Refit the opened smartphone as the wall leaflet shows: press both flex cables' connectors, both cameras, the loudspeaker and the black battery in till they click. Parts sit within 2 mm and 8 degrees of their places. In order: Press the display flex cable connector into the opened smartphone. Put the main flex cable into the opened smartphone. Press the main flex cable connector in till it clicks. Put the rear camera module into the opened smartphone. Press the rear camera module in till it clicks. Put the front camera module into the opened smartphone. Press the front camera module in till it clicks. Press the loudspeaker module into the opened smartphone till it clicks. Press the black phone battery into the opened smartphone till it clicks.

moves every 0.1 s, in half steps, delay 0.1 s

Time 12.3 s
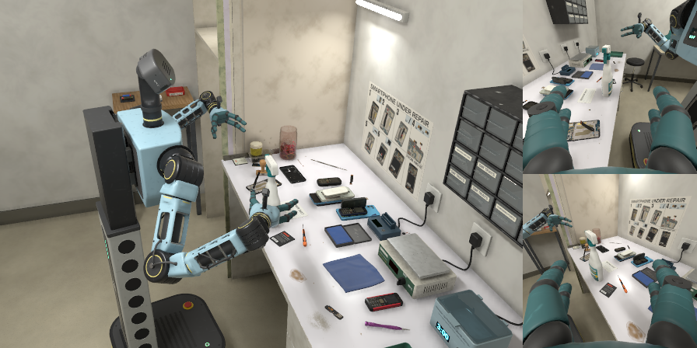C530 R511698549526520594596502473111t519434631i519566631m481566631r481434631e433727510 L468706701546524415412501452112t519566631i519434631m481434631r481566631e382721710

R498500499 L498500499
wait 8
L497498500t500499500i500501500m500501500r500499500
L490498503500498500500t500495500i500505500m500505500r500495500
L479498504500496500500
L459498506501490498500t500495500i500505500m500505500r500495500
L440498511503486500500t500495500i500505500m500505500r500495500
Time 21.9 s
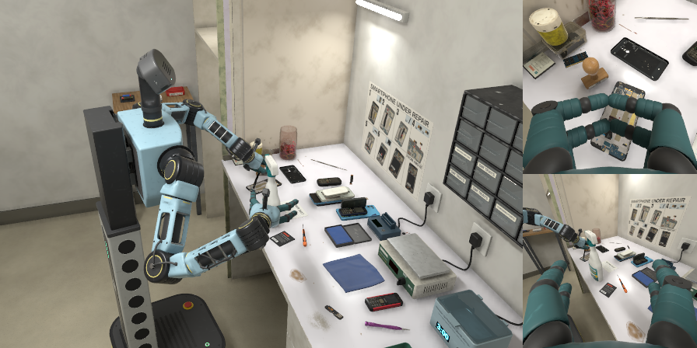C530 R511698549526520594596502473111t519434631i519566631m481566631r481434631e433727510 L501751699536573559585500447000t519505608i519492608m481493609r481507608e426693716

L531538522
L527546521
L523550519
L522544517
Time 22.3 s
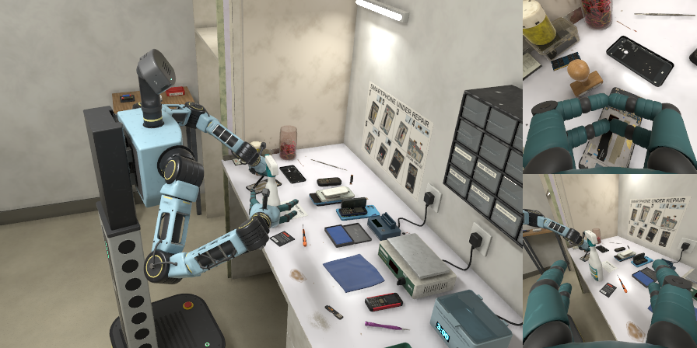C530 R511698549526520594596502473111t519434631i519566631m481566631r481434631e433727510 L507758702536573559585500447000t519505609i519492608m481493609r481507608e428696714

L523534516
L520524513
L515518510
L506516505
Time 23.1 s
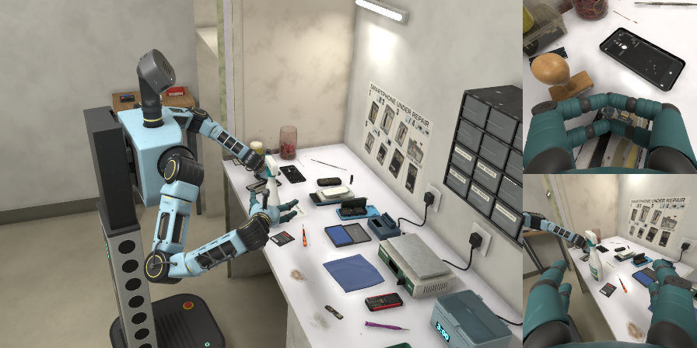C530 R511698549526520594596502473111t519434631i519566631m481566631r481434631e433727510 L512767706536572559585500447000t519505609i519492608m481493609r481507608e430699711

L497504500
L497506500
hold
hold
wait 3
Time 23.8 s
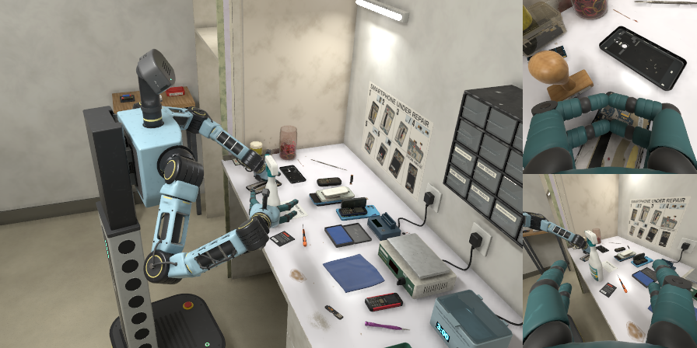C530 R511698549526520594596502473111t519434631i519566631m481566631r481434631e433727510 L512767705536573558585500447000t519505609i519492608m481494608r481506608e430700711

hold
L497494500m500501500r500499500
L497482500t500504500i500498500m500497501r500503501
L499458502t500508501i500495501m500494501r500506501
L499432502t500509501i500494501m500493501r500507501
L497408500t500506500
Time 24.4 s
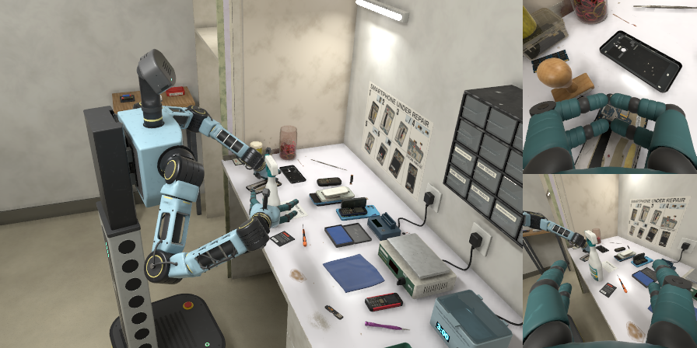C530 R511698549526520594596502473111t519434631i519566631m481566631r481434631e433727510 L512761706537573558585500447007t519511609i519488609m481489609r481511609e430697712

L497392500i500498500m500497500r500503500
L494376501r500501500
L492362501
L481352498
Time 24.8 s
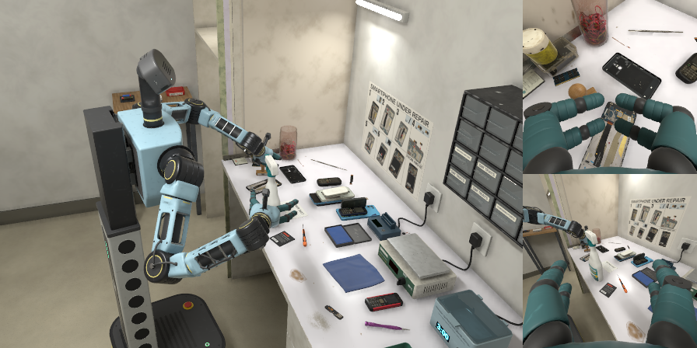C530 R511698549526520594596502473111t519434631i519566631m481566631r481434631e433727510 L511744705537572558585500447011t519514609i519486609m481486609r481514609e429692715

L467350497
L438372494
L417402492
L415442494
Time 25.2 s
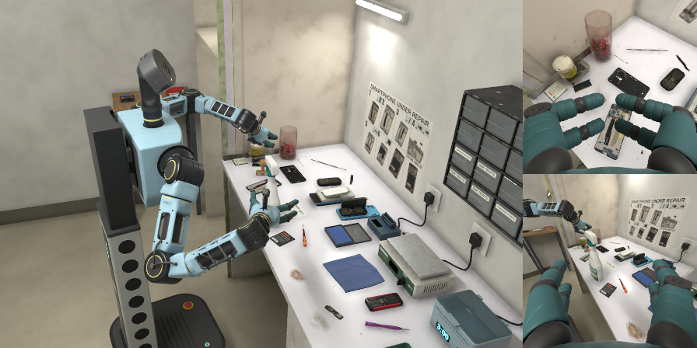C530 R511698549526520594596502473111t519434631i519566631m481566631r481434631e433727510 L505721705537572558585499447012t519514609i519486609m481486609r481514609e425682719

L433472495
L461492497
hold
L494500501
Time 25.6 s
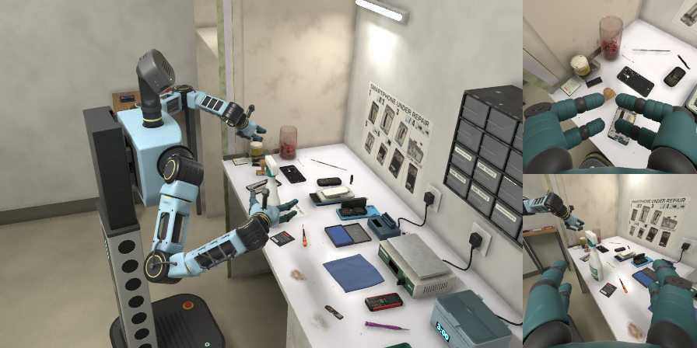C530 R511698549526520594596502473111t519434631i519566631m481566631r481434631e433727510 L494715704537572558585499447012t519514609i519486609m481486609r481514609e418679723

hold
hold
hold
B501501495
B504502486
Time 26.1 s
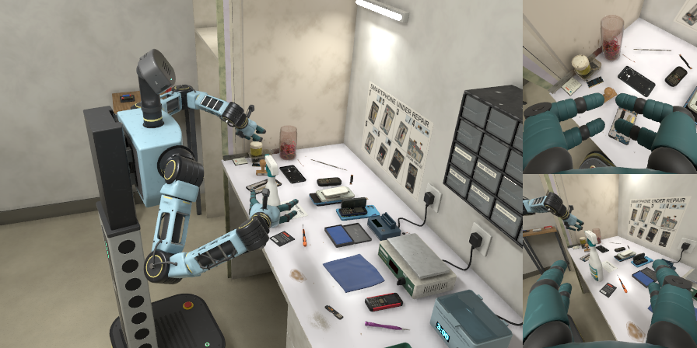C530 R511698549526520594596502473111t519434631i519566631m481566631r481434631e433727510 L494715704537572558585500447012t519514609i519486609m481486609r481514609e418679723

B506504475
B509505465
B511507456
B514508447
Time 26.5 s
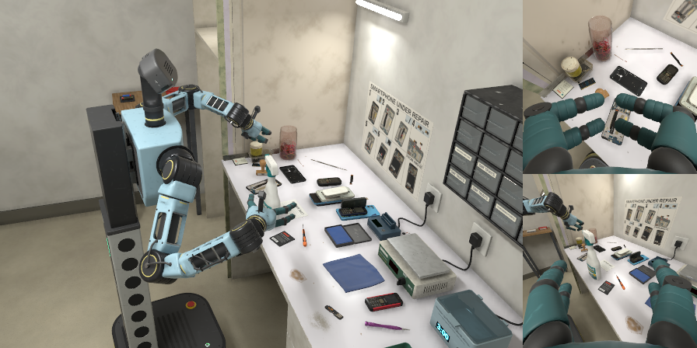C530 R509698544532520593594502467111t519434631i519566631m481566631r481434631e429727511 L502715700540572556581500442012t519514609i519486609m481486609r481514609e427679724

B516509439
B518510432
B519511426
B521511421
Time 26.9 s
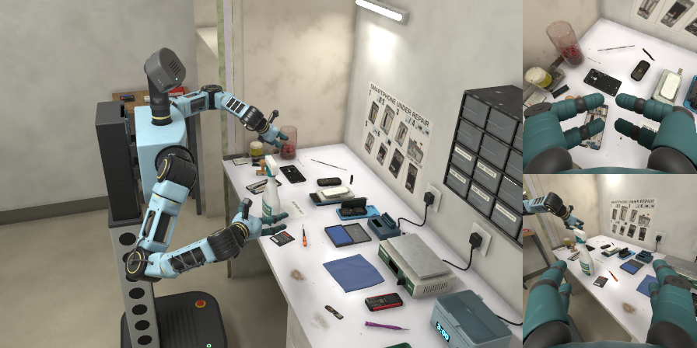C530 R502698533547520586587502451111t519434631i519566631m481566631r481434631e418727514 L522715687549572548570500429012t519514609i519486609m481486609r481514609e452679724

B522511418
B522512416
B522512415
B522512416
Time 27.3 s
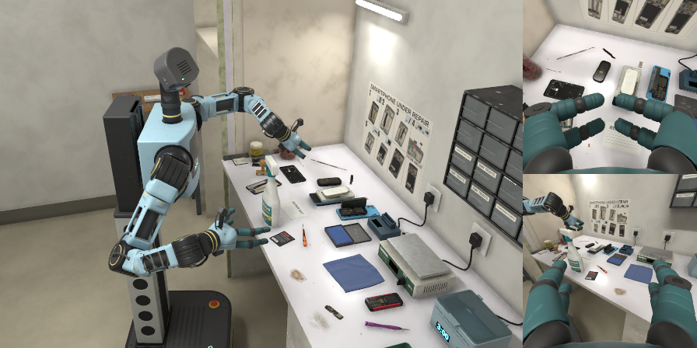C530 R489698518568520570571502430111t519434631i519566631m481566631r481434631e400727523 L548715662560573534549500413012t519514609i519486609m481486609r481514609e495679714

B522512419
B520511422
B519510426
B518510432
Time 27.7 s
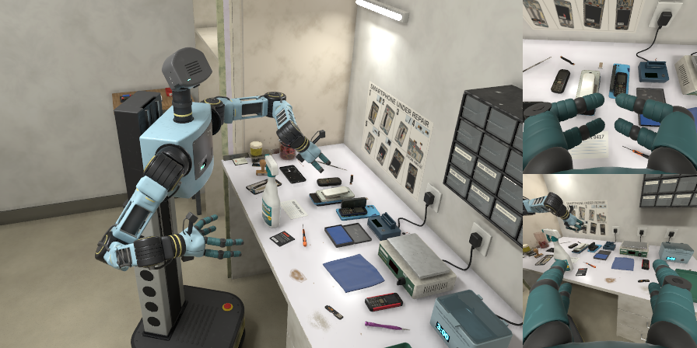C530 R475698509581520555556502417111t519434631i519566631m481566631r481434631e391727530 L563715638566573521530500405012t519514609i519486609m481486609r481514609e517679702

B516509440
B513508448
B511507456
L496498502 B509505465
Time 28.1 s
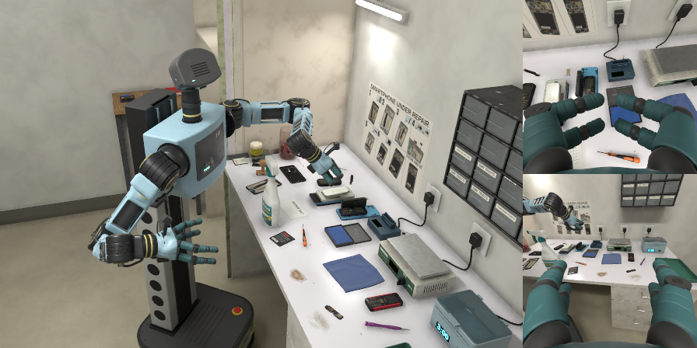C530 R461698503590520538538502408111t519434631i519566631m481566631r481434631e382727542 L572716612568573508511500401012t519514609i519486609m481486609r481514609e542679683

B506503476
B503502487
hold
hold
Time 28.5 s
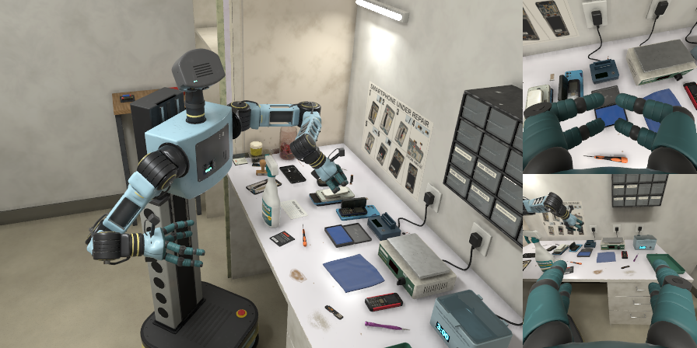C530 R457698502592520532533502405111t519434631i519566631m481566631r481434631e380727544 L574715604569572503505500400012t519514609i519486609m481486609r481514609e546679678

hold
hold
hold
L503500515500496500500
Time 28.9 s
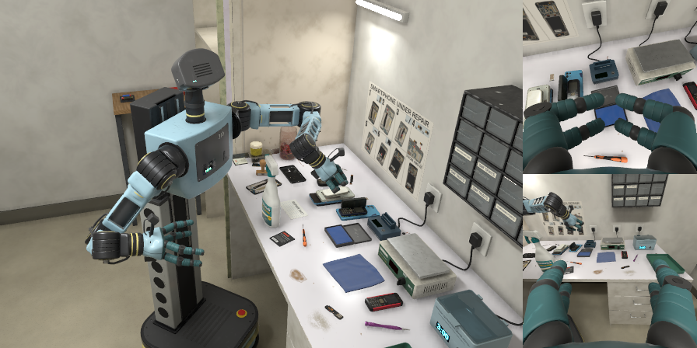C530 R456698502592520532533502405111t519434631i519566631m481566631r481434631e380727544 L574715604569572503505500400012t519514609i519486609m481486609r481514609e546679678

L508498535499492502500
L519500566499482504500
L528500594498472506500
L535502617499462507500
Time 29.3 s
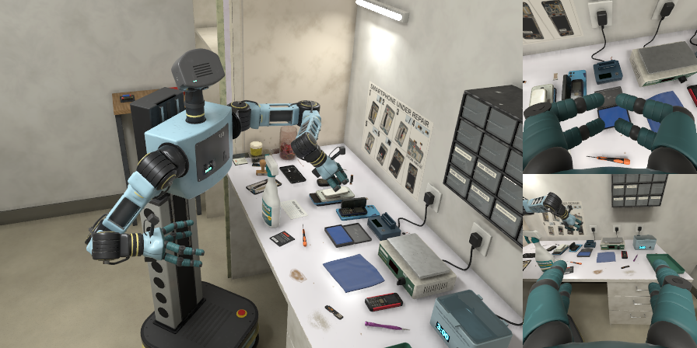C530 R456698502592520532533502406111t519434631i519566631m481566631r481434631e380727544 L575715609568573506509500400012t519514609i519486609m481486609r481514609e546679682

L538502632499458507500
L538502638499456507500
L539502641498454509500
L539504641497454508500
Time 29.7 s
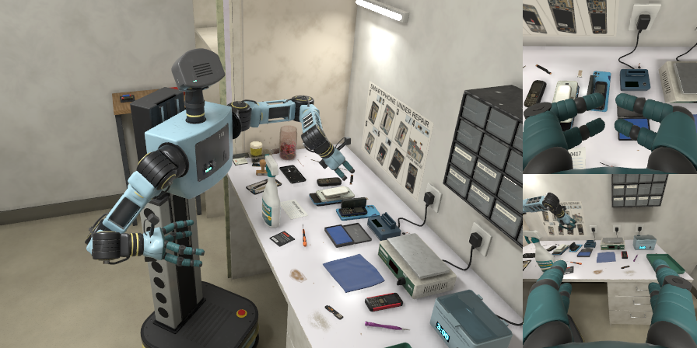C530 R456698502592520532533502406111t519434631i519566631m481566631r481434631e380727544 L582716630562576520532500405012t519514609i519486609m481486609r481514609e540679695

L540504642497454508500
L540506642497454508500
L537508642497454508500
L536510641495456506500
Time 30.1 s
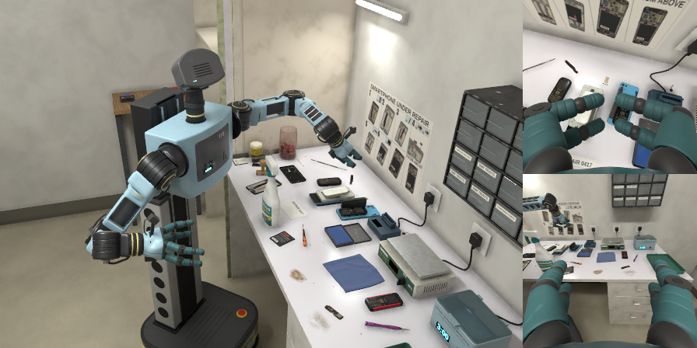C530 R456698502592520532533502406111t519434631i519566631m481566631r481434631e380727544 L588717655550580534556500417012t519514609i519486609m481486609r481514609e533678707

L537510640496456505500
L537512640495456503500
L537516640495454503500
L534522640493454505500
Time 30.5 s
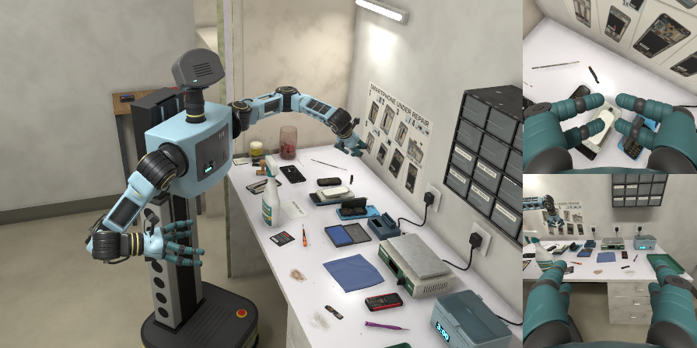C530 R456698502592520532533502406111t519434631i519566631m481566631r481434631e380727544 L596720682535583543578500437012t519514609i519486609m481486609r481514609e525677715

L534528637493454505500
L532538636493454502500
L533550629493456502500
L531572619494460501500
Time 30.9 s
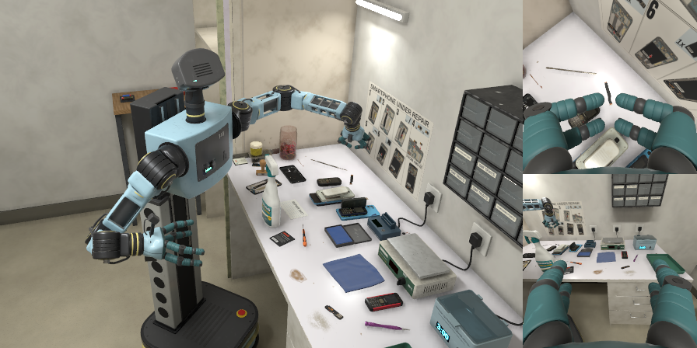C530 R457698502592520532533502406111t519434631i519566631m481566631r481434631e380727544 L601725706519586547592500462012t519514609i519486609m481486609r481514609e524677716

L527594604494464501500
L519618576497474500500e528520474
L511632550498484499500
L506626525
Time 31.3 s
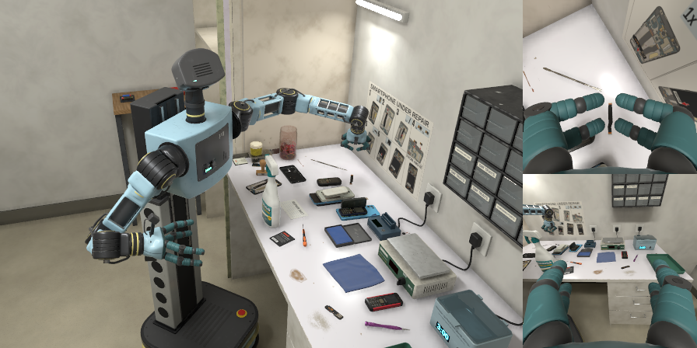C530 R457698502592520532533502405111t519434631i519566631m481566631r481434631e380727544 L606742723508588547598501481011t519514609i519486609m481486609r481514609e528681712

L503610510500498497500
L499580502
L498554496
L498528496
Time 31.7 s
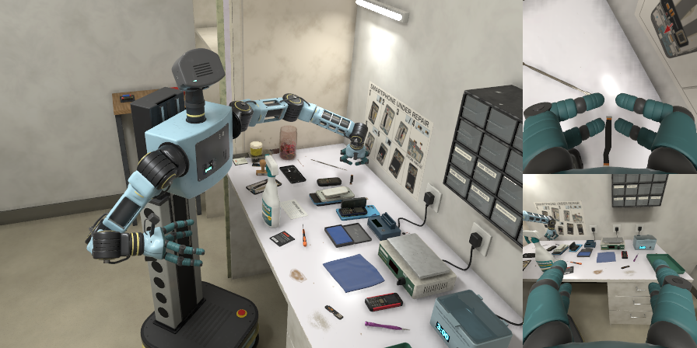C530 R457698502592520532533502405111t519434631i519566631m481566631r481434631e380727544 L606759726507588547599501484011t519514609i519486609m481486609r481514609e531685708

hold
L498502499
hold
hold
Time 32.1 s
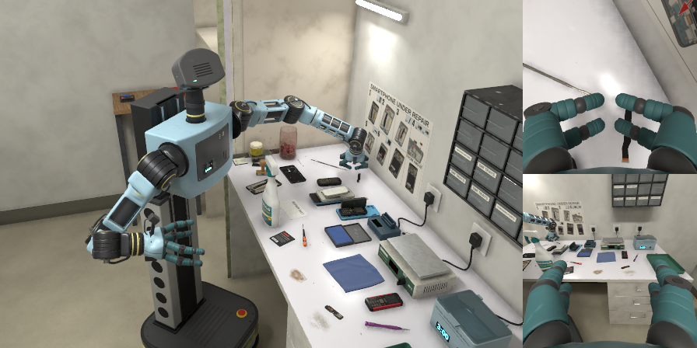C530 R457698502592520532533502406111t519434631i519566631m481566631r481434631e380727544 L606763725508588547599500483011t519514609i519486609m481486609r481514609e531686708

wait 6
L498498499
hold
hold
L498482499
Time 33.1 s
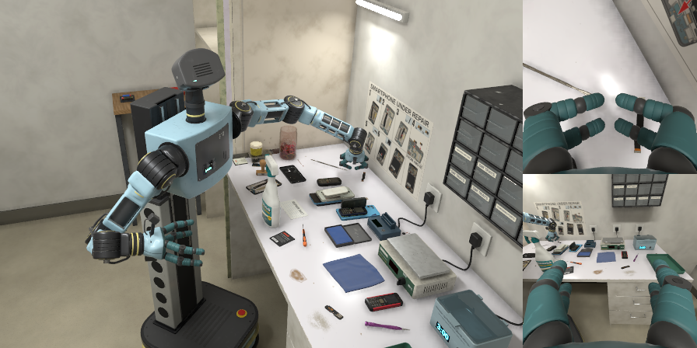C530 R457698502592520532533502405111t519434631i519566631m481566631r481434631e380727544 L606763725508588547599500483011t519514609i519486609m481486609r481514609e531686708

L499462494
L507430485
L518416468500504500500
L538440436501508498500
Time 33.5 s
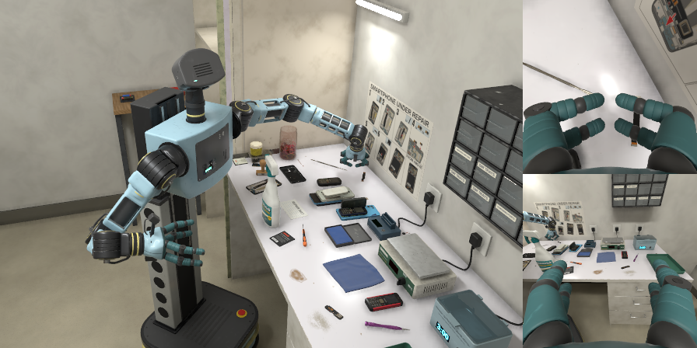C530 R457698502592520532533502406111t519434631i519566631m481566631r481434631e380727544 L607758724508588547599500483011t519514609i519486609m481486609r481514609e530684709

L552484416501510498500
L545538424500508500500
L530566452
L511566480
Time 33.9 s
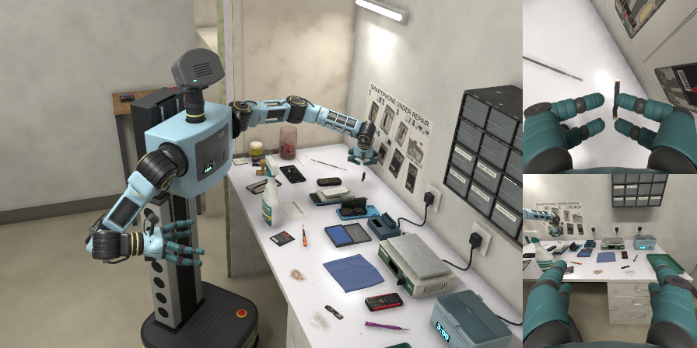C530 R456698502592520532533502405111t519434631i519566631m481566631r481434631e380727544 L614752713510588546598500478011t519514609i519486609m481486609r481514609e536685702

L501550496501502498500
L497526500
L496512502
hold
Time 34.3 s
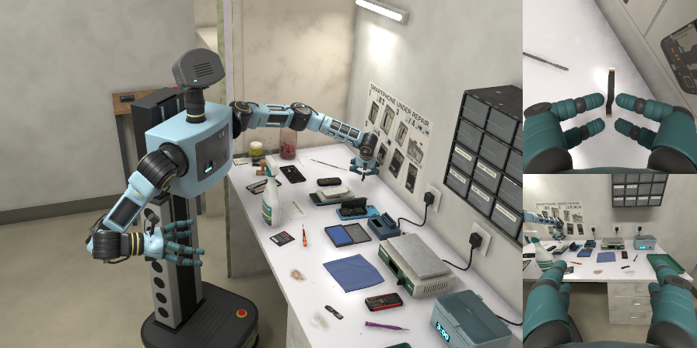C530 R457698502592520532533502405111t519434631i519566631m481566631r481434631e380727544 L616762710511588547597500477011t519514609i519486609m481486609r481514609e538689697

L498500499
hold
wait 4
L497508500
L499520502
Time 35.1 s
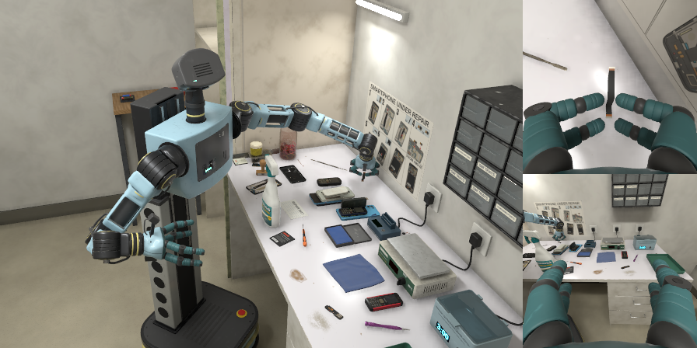C530 R457698502592520532533502405111t519434631i519566631m481566631r481434631e380727544 L616763710511588547597500477011t519514609i519486609m481486609r481514609e538690696

L499528502
L499528502500502500500
L497522500
L497516500
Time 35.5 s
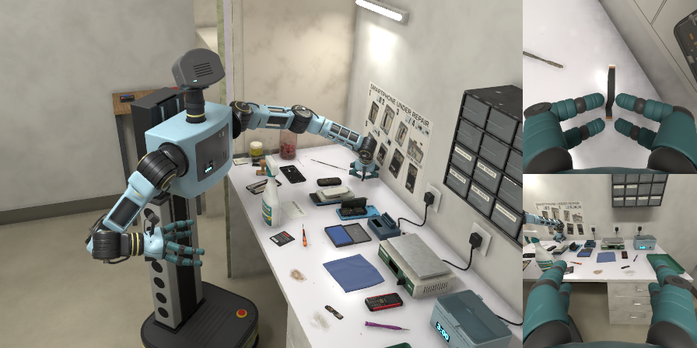C530 R457698502592520532533502405111t519434631i519566631m481566631r481434631e380727544 L616767710511588547597500477011t519514609i519486609m481486609r481514609e539691695

L497512500
L497510500
hold
L497504500
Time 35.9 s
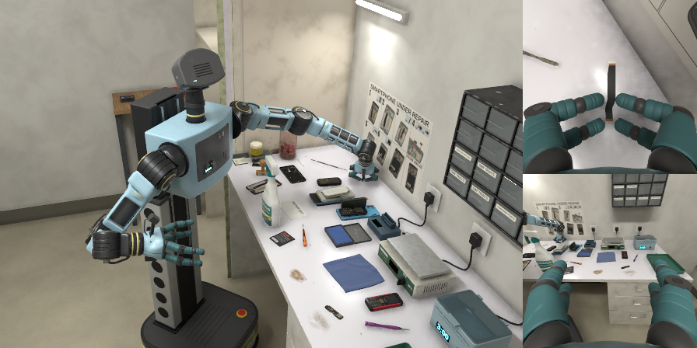C530 R457698502592520532533502405111t519434631i519566631m481566631r481434631e380727544 L616769710511588547597500476011t519514609i519486609m481486609r481514609e539693694

hold
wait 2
L500502500
Lm500500501
hold
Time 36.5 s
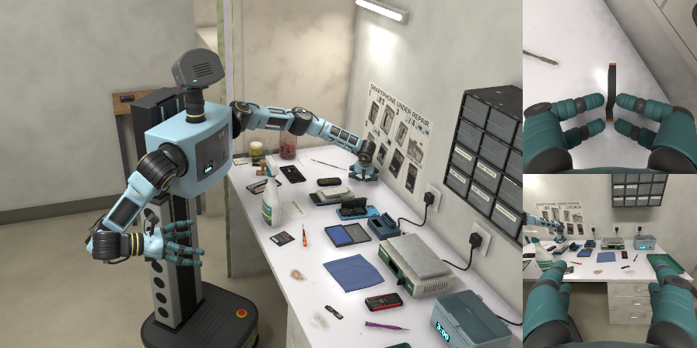C530 R456698502592520532533502406111t519434631i519566631m481566631r481434631e380727544 L616770710512588546597500476011t519514609i519486609m481487609r481513609e539693693

hold
Lt500495500i500505500m500504501r500496501
hold
Li500505500m500505500r500495500
Lt500495500i500505500m500505500r500495500
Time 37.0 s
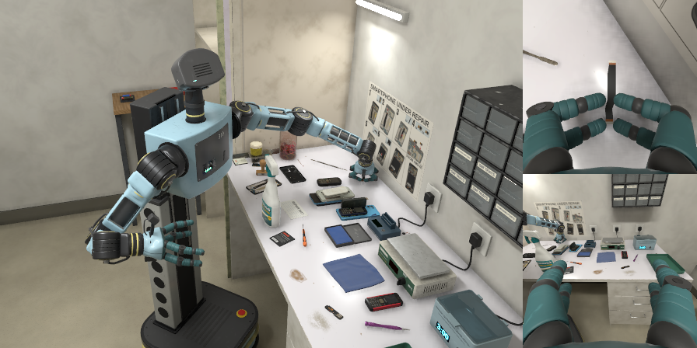C530 R456698502592520532533502406111t519434631i519566631m481566631r481434631e380727544 L616770710512588546597500476004t519510609i519490609m481490609r481510609e539693693

Lt500495500i500505500m500505500r500495500
Lt500499500i500501499m500500501r500500501
L499500502t500500499i500502498m500502498r500498498
L499496502t500501499i500501498m500502498r500498498
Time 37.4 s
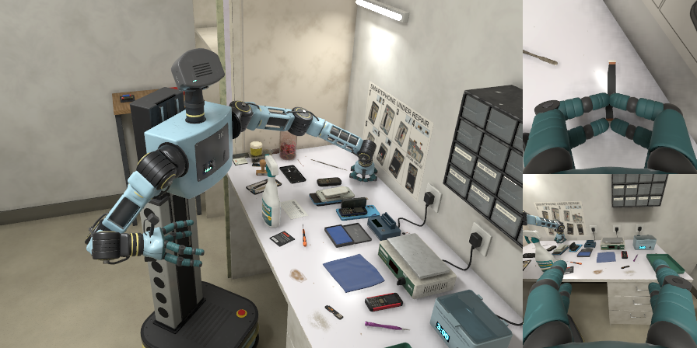C530 R456698502592520532533502405111t519434631i519566631m481566631r481434631e380727544 L616769710512588546597500476000t519506609i519493610m481491610r481509610e539693693

L499486502t500500499i500502498m500503498r500497498
L497474500t500498498i500504497m500505496r500495496
L497466500i500505497m500506496r500494496
L497466500i500504497
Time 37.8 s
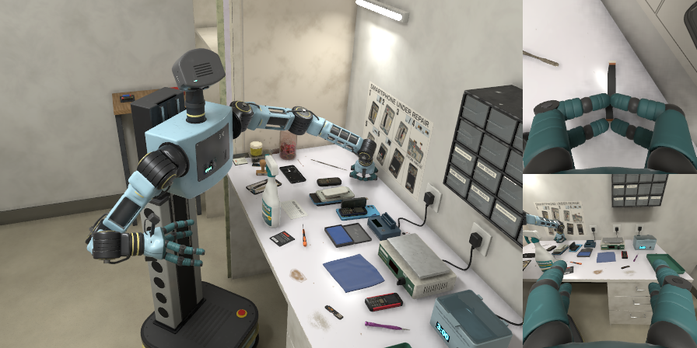C530 R457698502592520532533502405111t519434631i519566631m481566631r481434631e380727544 L616768710511588547597500476000t519507608i519493608m481491609r481509609e538692694

L497456500t500501501i500499500m500502499r500498499
L497438500500498500500t500501500i500499500
L492418501500494500500
L483402499500486500500t500499499i500501499m500503498r500497498
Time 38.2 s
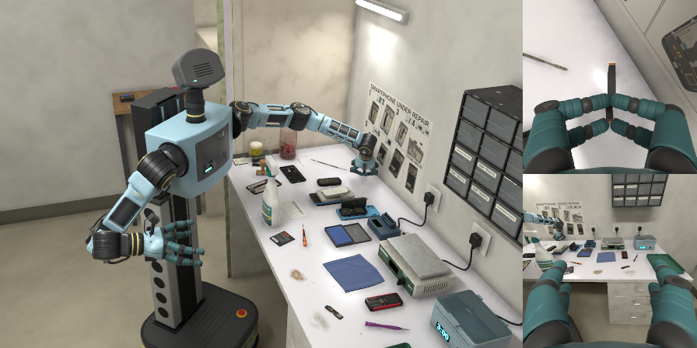C530 R457698502592520532533502406111t519434631i519566631m481566631r481434631e380727544 L615759710512588547597500477000t519508608i519493608m481491609r481509609e537687699

L470406499500476500500t500497498i500504497m500505496r500495496
L461424497499466502500m500506496r500494496
L454448497499458502500
L451466494500452503500t500501501i500500501m500502499r500498499
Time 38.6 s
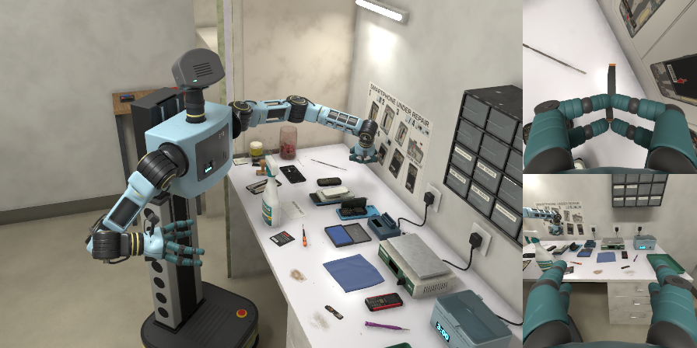C530 R456698502592520532533502406111t519434631i519566631m481566631r481434631e380727544 L612745710507588547599499488000t519507607i519494607m481491609r481509609e535683703

L447478493500450503500
L447486493502450501500
L445490492500450500500
L445492492499450502500t500498499i500502498m500504497r500496497
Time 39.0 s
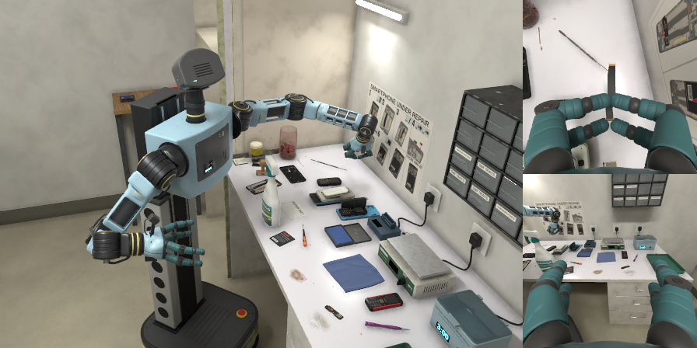C530 R457698502592520532533502406111t519434631i519566631m481566631r481434631e380727544 L603740709493588547599499515000t519508608i519494608m481491609r481509609e534682705

L445494492499450502500t500497498i500504497m500506496r500494496
L446496490500452503500
L451498491500454503500t500501500i500499500m500502499r500498499
L458498492500458503500t500501500i500499500
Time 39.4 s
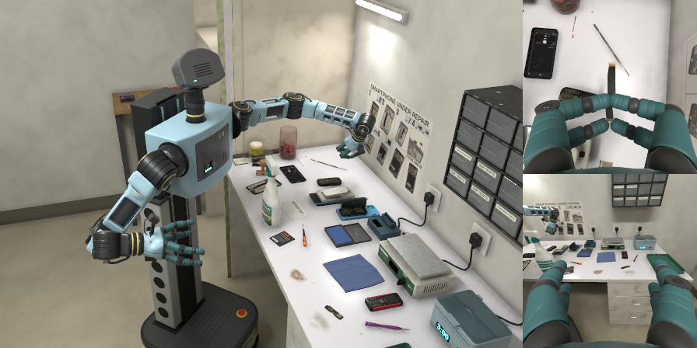C530 R457698502592520532533502406111t519434631i519566631m481566631r481434631e380727544 L594739707480588543590499543000t519507608i519494608m481491609r481509609e532681707

L467500494499466502500
L475500496499476502500t500499500i500501499m500503498r500497498
L483500496t500497499i500504498m500505496r500495496
L490498500500494500500t500497498i500505497m500506495r500494495
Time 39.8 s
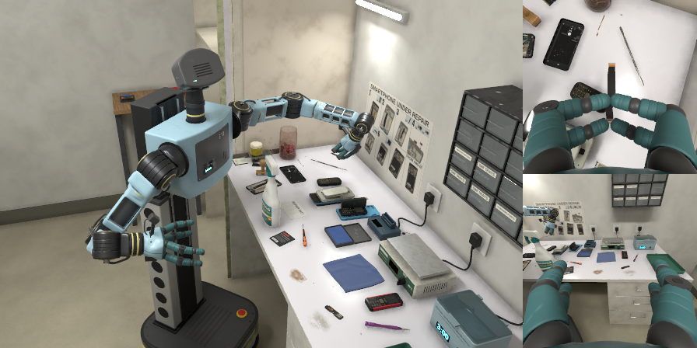C530 R457698502592520532533502406111t519434631i519566631m481566631r481434631e380727544 L587739706471588538579500562000t519508608i519493608m481491609r481509609e531681709

Li500504497
Lt500501500i500499500m500502498r500498498
Lm500502499
hold
